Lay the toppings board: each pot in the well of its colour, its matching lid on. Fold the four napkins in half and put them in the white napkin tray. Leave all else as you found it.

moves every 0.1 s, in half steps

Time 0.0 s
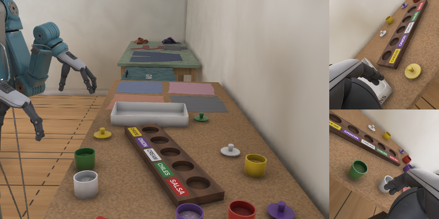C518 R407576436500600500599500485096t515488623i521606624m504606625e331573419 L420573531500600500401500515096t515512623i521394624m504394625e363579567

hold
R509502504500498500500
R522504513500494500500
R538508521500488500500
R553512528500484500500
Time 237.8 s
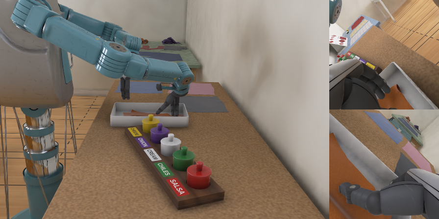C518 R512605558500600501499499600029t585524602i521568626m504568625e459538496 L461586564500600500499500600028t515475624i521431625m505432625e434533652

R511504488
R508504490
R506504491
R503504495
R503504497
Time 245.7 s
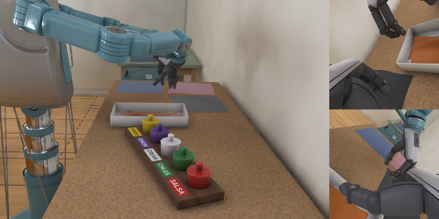C518 R508575563500600500499500600029t585524602i521568626m504568625e462526488 L504583606500600500416500554027t515474624i521432625m504431625e430527667

R502490502 L517504514500488500500
L509502506500494500500
hold
hold
hold
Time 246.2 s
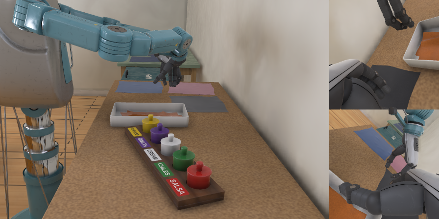C518 R509574563500600500499500600029t585524602i521568626m504568625e462525489 L507584608500600500413500549027t515474624i521432625m504431625e430527666

R500510502
R500522502502500500500
R500536502504500501500
R501544504506500499500
R501552506508500500500
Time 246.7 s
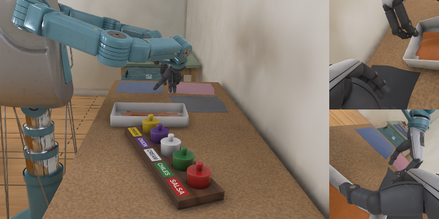C518 R509582564500600504499496600029t585524602i521568626m504568625e461529489 L507584608500600500413500549027t515474624i521432625m504431625e430527666

R501554506508500500500
R499556504506500499500
R499556506506500499500
R499558506508500500500e493528513
R501556504508500500500
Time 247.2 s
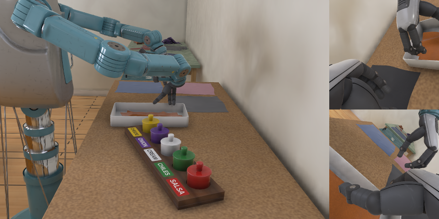C518 R509597566500599511499489599029t585524602i521568626m504568625e459537492 L507584608500600500413500549027t515474624i521432625m504431625e430527666

R502550502
R500542502
R500530502
R499522504500500500500
hold
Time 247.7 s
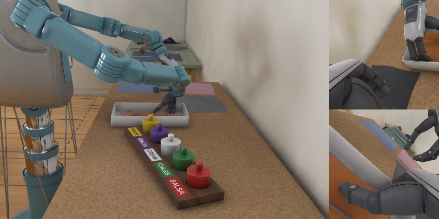C518 R509605566500599513499487599029t585524602i521568626m504567625e457542496 L507584608500600500413500549027t515474624i521432625m504431625e430527666

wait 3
R500504500
R502504498
R505502495496500501500
R510502492
R510502490496500501500
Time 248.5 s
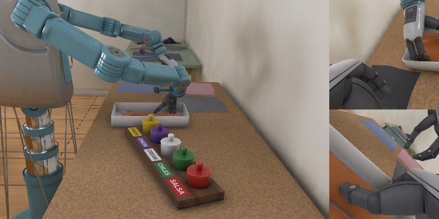C518 R510605565500599512499488599029t585524602i521568626m504568625e458542496 L506584608500600500413500549027t515474624i521432625m504431625e430527666

R510502490494500499500
R510502490494500499500
R510502490
R511502488496500501500
R513502488
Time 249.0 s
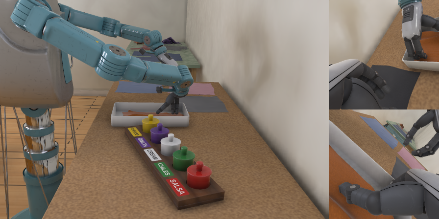C518 R512605563500600509499491600030t585524602i521569626m504568625e458541498 L506584608500600500413500549027t515474624i521432625m504431625e430527666

R510502490496500501500
R508502492496500499500
R506502493496500499500
R506502493
hold
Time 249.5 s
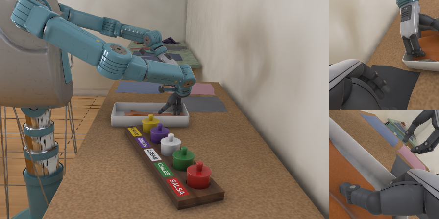C518 R514605561500600507498493600030t585524602i521569626m504568625e459540499 L506584608500600500413500549027t515474624i521432625m504431625e430527666

hold
hold
R500490498
R500476500
R498456502
R496444501
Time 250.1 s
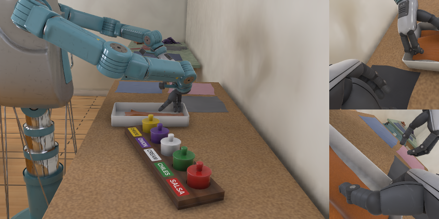C518 R514600561500600507499493600030t585524602i521568626m504569625e460538497 L507584608500600500413500549027t515474624i521432625m504431625e430527666

R491436502496500499500e508464471
R489432504496500501500
R485432505496500501500
R484434507494500501500
R484440507
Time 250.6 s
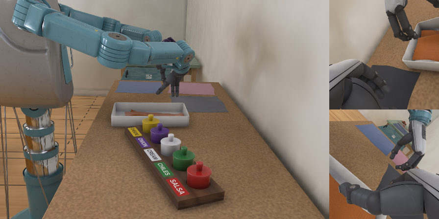C518 R511583562500600503499497600029t585524602i521568626m504569625e461529490 L507584608500600500413500549027t515474624i521432625m504431625e430527666

R486450507496500501500
R489464504
R493476503
R498486502
hold
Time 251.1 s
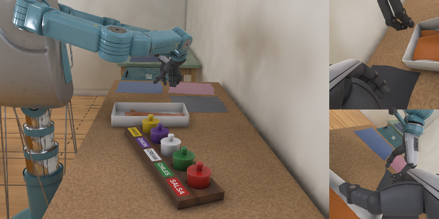C518 R508574563500600501499499600029t585524602i521568626m504569625e462525489 L507584608500600500413500549027t515474624i521432625m504431625e430527666

hold
hold
L506508501
L513518505
L519530508
L524538511
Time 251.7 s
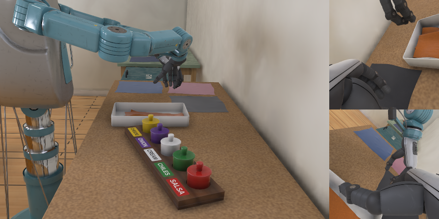C518 R508574563500600501499499600029t585524602i521568626m504569625e462525489 L509587609500600500413500549027t515474624i521432625m504431625e431529664

L526544512
L530544513
L530546511
L527548510
L521544509
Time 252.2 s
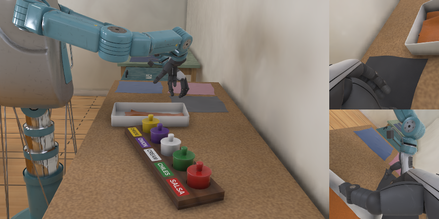C518 R508574563500600501499499600029t585524602i521568626m504569625e462525489 L516599612499600500413500549027t515474624i521432625m504431625e433535655

L513540505
L508530502
L502522500
hold
hold
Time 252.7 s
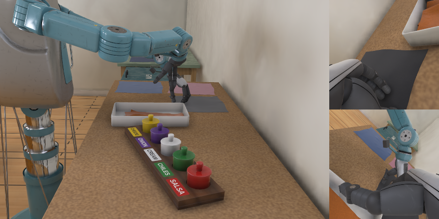C518 R508574563500600501499499600029t585524602i521568626m504569625e462525489 L518606612500600500413500549027t515474624i521432625m504431625e433538649

hold
R499500504t488496508i500511500m500511500 L491502502
R495500511t460488520i500517500m500516500 L481502504t500501500
R492500519t436481520i500519499m500517500 L467502503
R491500523m500512500 L456502503e480496555
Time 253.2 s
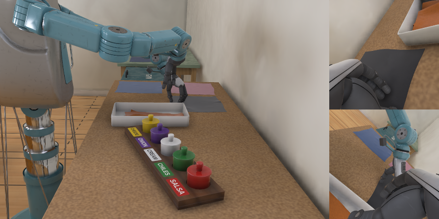C518 R507574566500600501499499600062t536509624i521586625m504585625e462526490 L513606613500600500413500549027t515473624i521432625m504431625e431538654

R491500525t471492503 L448502503
R491500525e506494511 L446502505t500503500
R490502527t495499500 L444502504m501501500
R490502528t496500500 L444502502
R490504527i500500501 L444502502
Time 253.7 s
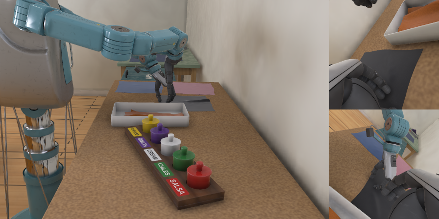C518 R505575573500600501499499600070t516504624i521589625m504589625e463525493 L499606614500600500413500549028t515474624i521432625m505432625e425538668

R490504527 L445502500t501499500
R490504527 L445502500t501494499i500503499m500502499
R490506527 L445502500
R490508527 L445502500i500503500
R490508527 L447500499500498500500e474500527
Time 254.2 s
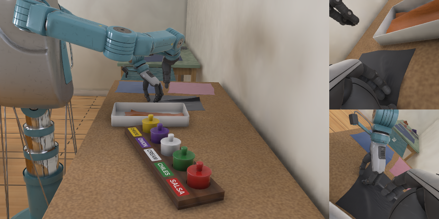C518 R502576580500600501499499600070t515504624i521589626m504589625e464526497 L485606614500600500413500549020t515469623i521433625m505433624e416540677

R492506527 L447500499t500501500i500501500
R492508527 L445502498t500506501i500498500m499498501
R491508525 L445502498
R490508527 L445502500t500505501i500498501
R490508527 L445502500
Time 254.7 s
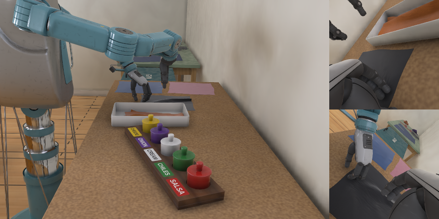C518 R500578587500600501499499600070t515504624i521589626m504589625e465527502 L471606614501600500412501548029t515474624i521429626m504432625e409541684

R492508527 L445502500
R492508527 L445504498i501503500
R492508527 L445504498i501504499
R490508527 L443504498i501505499
R491508525 L445504500502498502500i500505499
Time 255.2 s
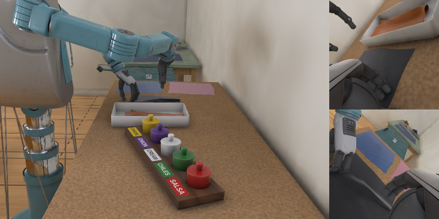C518 R498580594500600501499499600070t515504624i521589626m504589625e465529508 L456606614501600500412501548029t515475624i522430626m504432625e400543688

R491506523e502494519 L451502500i500505499
R494506519e503494515 L459502499
R497504516e501498513 L469502499
R496504509e500502508 L480502500i500499500
R499500504e499500504 L490502500m501501500
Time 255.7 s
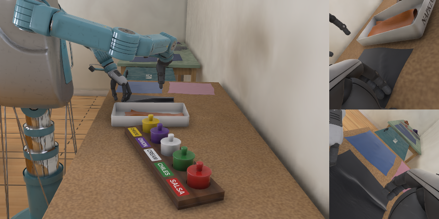C518 R497581598500600501499499600070t515504624i521589626m504589625e465528512 L448606614500600500412500547028t515475624i522434625m504430625e395544691

hold
Li499499500
Lm500502500
hold
R500502502 L500498500500504502500t500506500i500493500m500495500
R499504506 L500488500500508500500t500512501i500487501m500487500
R499508512 L504478501500514500500t500517500i500483500m501481499
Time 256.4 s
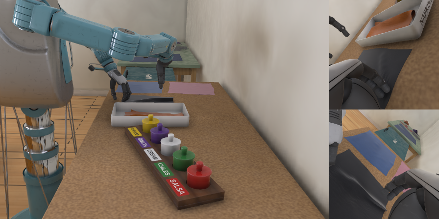C518 R497582598500600501499499600070t515504624i521589626m504589625e465528512 L448605614500600500413500550039t515480624i521426625m504426625e395543691

R498510518 L504472499500518500500t500516500i500485500m500484500
R497512522 L506476499500522500500m500491500e514468509
R497514524 L508486500500526500500t500505500m500497500e517470508
R497516524 L510494500500528500500e515474505
R499516524 L510498500500528502500e516476503
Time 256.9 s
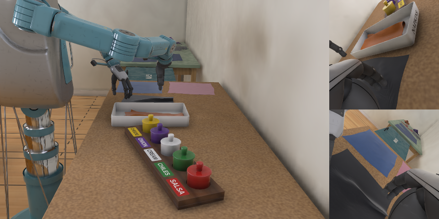C518 R496585604500600500499500600070t515504624i521589626m504589625e464530518 L449600614500600500426500567070t515496624i521411625m504410625e398536693

R497514524 L510498500500526502500e516476501
R497514524 L509496498500526500500e518478500
R497514524 L509496498498528500500
R496516526 L510498500500528500500
R499516524 L510498500500528500500
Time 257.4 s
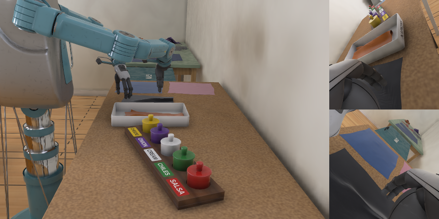C518 R496589610500600500499500600070t515504624i521589626m504589625e463532525 L452600614500600500444500583070t515496624i521411625m504410625e403530693

R499516524 L508498500500526500500
R498518520 L508500500500526500500
R499522516 L508502500500528500500
R499524512 L509502498500528500500
R500526510 L509502498500528500500
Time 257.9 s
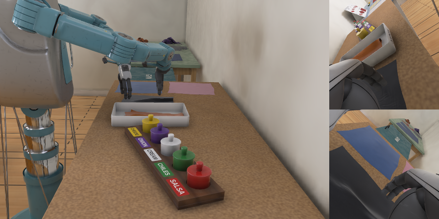C518 R495594615500600501499499600070t515504624i521589626m504589625e461534532 L454600614500600500467500594070t515496624i521411625m504410625e408527691

R500528510 L506504499500528500500
R500528510 L506504501500528500500
R498528508 L506502499500526500500
R499528504 L508502500500526500500
R502526500 L506508499500524500500
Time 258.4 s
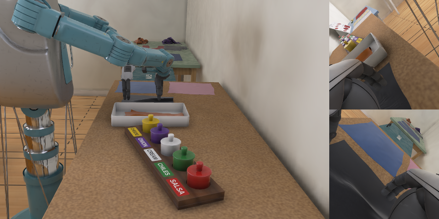C518 R495602617499600501499499600070t515504624i521589626m504589625e458538537 L456600614500600500491500600070t515496624i521411625m504410625e412528688

R502522500 L504520501500516500500
R500518502 L502528500500508500500
R500514500 L502526500e506508491
R500508500 L500518500
hold
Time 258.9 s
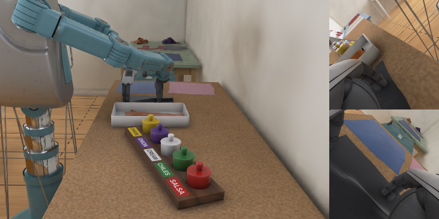C518 R495606618500600501499499600070t515504624i521589626m504589625e456539540 L457606614500600500499500600070t515496624i521411625m504410625e414531685

R500504500498500500500
hold
R500504498
Rt500497500i500503499m500504500 Li501499500m499500501
R498504500t500491500i500508499m500510500 L498502500
R494504499t500484499i500512500m500518500 L494502501
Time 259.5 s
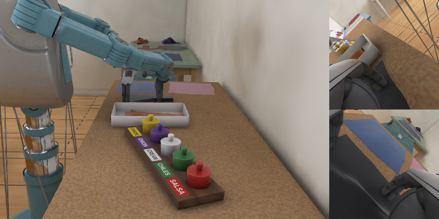C518 R495606618500600501499499600075t515501624i521593625m504590625e456539540 L456606613500600500499500600070t515496624i521411625m504411625e413531685

R490504500t500481496i500510500m500523499 L490502500
R485504501t500490498m500522498 L488502499i499500500
R483504502t500498500i500504499m500517498 L485502501m501499500
R483502502t500502501m500506499 L484502501
R483502502i501505498m500494501 L484502501m502500500
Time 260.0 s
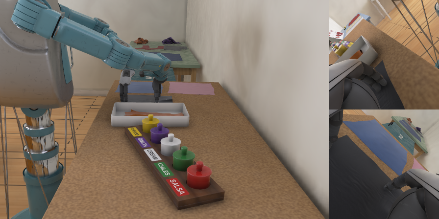C518 R492606618500600500499500600096t515487623i521603625m504617624e457540537 L453606613500600500498500600070t515496624i521411625m503410625e412531686

R483502502i501504499m500490502 L484502501
R485502501 L484502501
R484502501i501504498m501494501 L484502501
R484502501i500501500m501494501e506496491 L484502499
R484502501i500499500m501495501 L484502499
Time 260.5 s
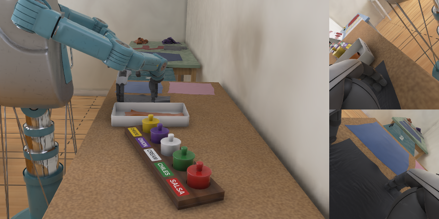C518 R488606619500600501499499600096t515487623i522607623m503608625e457540534 L449606613500600500498500600070t515496624i521411625m504411625e410531688

R485502501m502495501 L485502501
R488504499 L487502501
R490504500 L492502500
R492504500 L494502499
Rm502498501 L496502499
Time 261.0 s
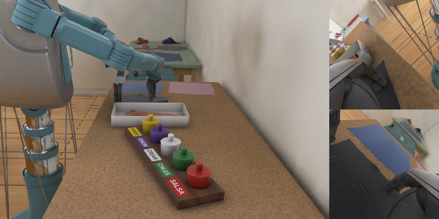C518 R486606619500600501499499600096t515488623i522606624m503605625e458540533 L447606613500600500498500600070t515496624i521411625m504411625e409530689

Lm501499500
Rm503499501
hold
Rm503500500
R496504501 L500500500
R495504505 L500494500
R494504509 L502488500
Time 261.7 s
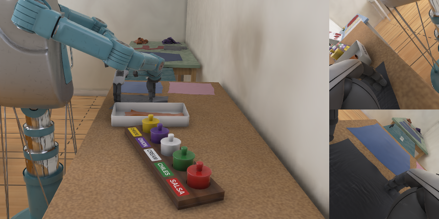C518 R486606620500600501499499600096t515487623i522606624m504604625e458540533 L446605613500600500499500600070t515496624i521411625m505410625e409530689

R493504513m502502500 L503484503
R494504517 L505482503m499500500
R494504519m502505500 L507478504
R493504521m501506500 L509480504
R496504518m501507500 L509484504
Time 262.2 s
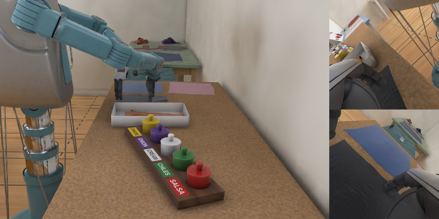C518 R485606624500600501499499600096t515487623i522606624m506602626e456540537 L448600614500600500499500600070t515496624i521411625m504410625e409528690

R497504516m500507500 L507488506
R497504512m500508500 L505492505
Rm499508499 L503496503
L504498501
Rm499506499
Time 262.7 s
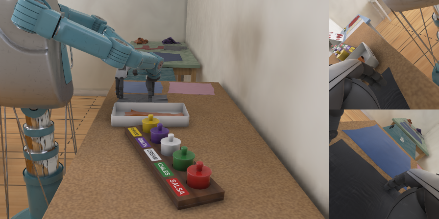C518 R485606625500600501499499600096t515487623i522606624m505608625e456540540 L449599615500600500499500600070t515496624i521411625m504410625e409527690

R500504502
hold
R500502502m499503499
R500494500
R500484500
R503472497m500498500
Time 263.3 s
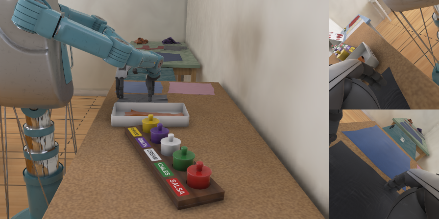C518 R484604626500600500499500600096t515487623i522606624m504611624e456539540 L449599615500600500499500600070t515496624i521411625m504410625e409527690

R506466493m500496501
R512466484
R518470473
R521472468
R522474466
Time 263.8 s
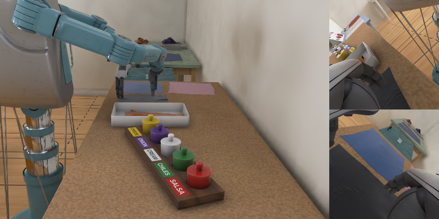C518 R488596619500600500499500600096t515488623i522606624m504607625e460536533 L449599615500600500499500600070t515496624i521411625m504410625e409527690

R522474466
R522476466e515482470
R521478470
R518480475
R512486480
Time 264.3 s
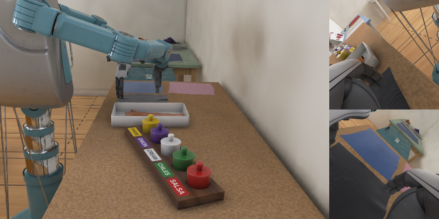C518 R493590612500600500499500600096t515488623i522606624m504607625e463532526 L449599615500600500499500600070t515496624i521411625m504410625e409527690

R507492487
R504496493
R502498498
hold
hold
hold
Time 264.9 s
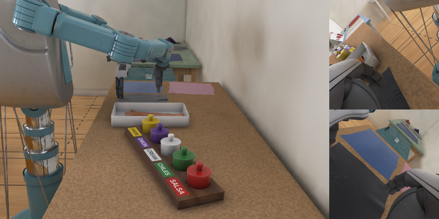C518 R494589610500600500499500600096t515488623i522606624m504607625e463532524 L449599615500600500499500600070t515496624i521411625m504410625e409527690

R502506502t500505502i500489502m500494500 L502502502
R503510507t500511502i500484502m500488500 L503504503
R504516511500502500500t500512501m500488500 L503506505
R506520511t500512500i500496500m500489500 L505508505
R505522513i500498500m500495500 L505508507e502496498
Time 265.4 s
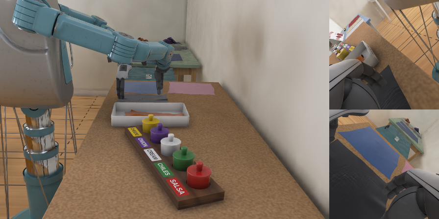C518 R495593613500600500499500600074t515502627i522591626m504592625e462533528 L450600616500600500499500600070t515496624i521411625m504410625e409528690

R507522516500502500500m500496500 L505510507
R507524516t500495499i500499500m500499500 L505510505
R507526516500502500500t500501501i499495500m500496500 L503512505
R507524514500502498500t500501500i500499500m500499500 L503510505
R507524514500502498500t500507500i500498500m500499500 L503512503
